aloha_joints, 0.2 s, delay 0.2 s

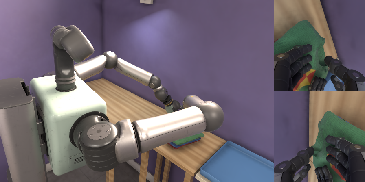R joints 101 20 -117 82 -35 -14 -52, 757 -32 104, 62 26 -74, -68 -29 -67, 24, tips 0 -20 145, 23 22 147, 0 22 147, -23 21 147. L joints 100 23 -117 82 -34 -12 -56, 759 57 99, 61 -27 -75, 68 -31 66, 25, tips 0 20 145, 23 -23 148, 0 -23 147, -23 -23 148. Torso joints 673. Base. Camera -129 -661 788, 54 73 -43, 82 -57 6
[1.750, 0.406, -2.040, 1.431, -0.601, -0.212, -0.974, 0.20, 0.000, 0.020, 0.145, 0.023, -0.023, 0.148, 0.000, -0.023, 0.147, -0.023, -0.023, 0.148, 1.757, 0.348, -2.041, 1.425, -0.619, -0.250, -0.903, 0.19, 0.000, -0.020, 0.145, 0.023, 0.022, 0.147, 0.000, 0.022, 0.147, -0.023, 0.021, 0.147, 0.673, 0.000, 0.000, 0.000]

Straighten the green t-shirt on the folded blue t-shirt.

[1.787, 0.450, -2.034, 1.545, -0.632, -0.257, -0.931, 0.16, 0.000, 0.020, 0.145, 0.023, -0.018, 0.147, 0.000, -0.019, 0.147, -0.023, -0.018, 0.147, 1.788, 0.386, -2.024, 1.532, -0.659, -0.295, -0.861, 0.16, 0.000, -0.019, 0.145, 0.023, 0.019, 0.147, 0.000, 0.019, 0.147, -0.023, 0.018, 0.147, 0.673, 0.000, 0.000, 0.000]
